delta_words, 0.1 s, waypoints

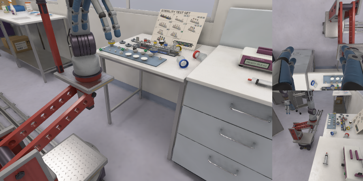R -125 119 517, 0 100 0, -80 0 60, 126, tips 18 -74 147, 18 74 147, -18 74 147, -18 -74 147. Base. Camera 1316, 0 55 83, 100 0 0

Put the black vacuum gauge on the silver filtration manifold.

R right 2 up 27 away 5 ccw 10 close 4t500506500i500494500m500494500r500506500 B500499500
